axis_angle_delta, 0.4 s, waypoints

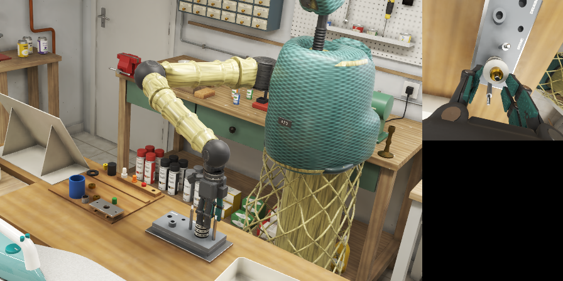R 695 83 116, 0 0 -100, -99 -14 0, 49. Camera 1878 1053 1042, -70 -59 -39, -67 74 9

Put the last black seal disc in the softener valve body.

position: 0.0 0.0 0.6; rotation: 0.85 0.53 -0.02 0.1; gripper: 5.6
